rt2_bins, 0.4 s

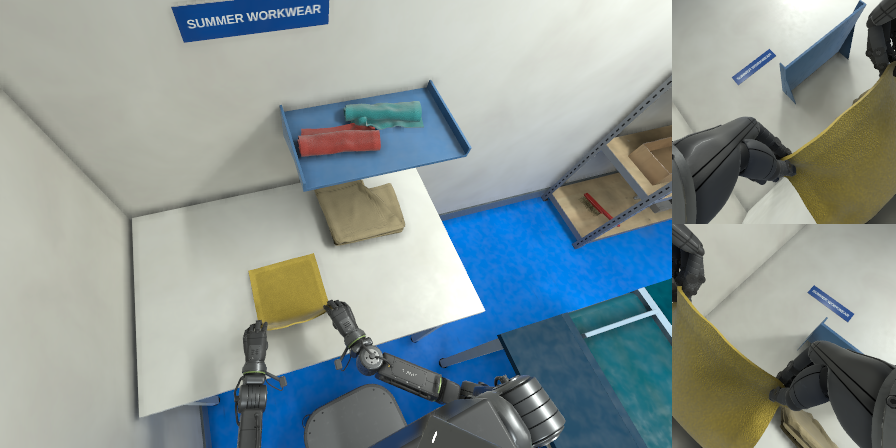R 464 -16 139, 71 10 -70, 69 9 72, 1, tips 15 31 105, 19 45 106, 3 45 106, -11 38 102, -24 40 92. L 492 183 139, 67 -27 -70, -65 26 -72, 0, tips 12 -35 105, 19 -44 106, 3 -45 105, -11 -38 102, -23 -40 92. Base. Camera 232 129 1214, 40 -24 -88, -42 -91 6

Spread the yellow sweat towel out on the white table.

0 104 131 103 126 129 128 253 128 128 128 128 128 128 128 128 128 128 128 128 128 128 128 104 131 104 129 129 128 255 128 128 128 128 128 128 128 128 128 128 128 128 128 128 128 128 128 128
